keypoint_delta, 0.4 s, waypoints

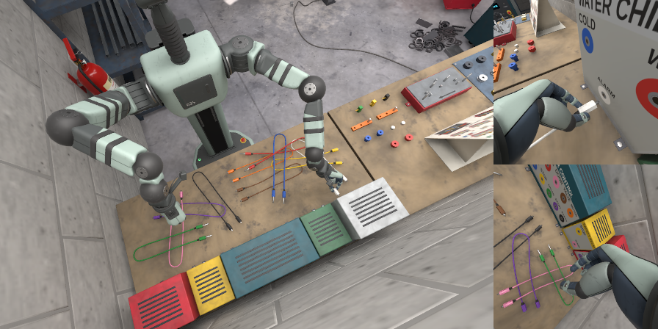R -297 772 129, -35 89 28, 44 42 -79, 12, tips 13 22 105, 13 56 105, 5 37 62, -8 34 56. L 308 1024 255, 8 81 -58, -89 -21 -41, 4, tips 14 -28 104, 13 -51 105, 6 -37 52, -8 -36 47. Base. Camera 1092, -7 93 35, 100 8 0

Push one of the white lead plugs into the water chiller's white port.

R500500500502502497498498504t500500500i500500500m500500500r500499500 L513505494504502502496500498t501489497i502511496m500500500r500500500 B500500500
